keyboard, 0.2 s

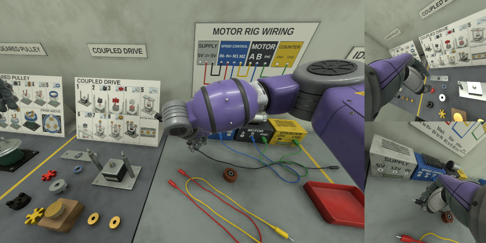R 49 368 331, 0 100 0, 71 0 70, 6, tips 14 34 125, 25 55 126, 6 56 125, -10 42 56. L -368 127 214, 0 100 0, 43 0 -90, 23, tips 15 -28 125, 24 -66 125, 6 -66 125, -10 -41 66. Base. Camera 444, 0 59 80, 100 0 0

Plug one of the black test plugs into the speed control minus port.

R> d11 r1 w1 e12 x6
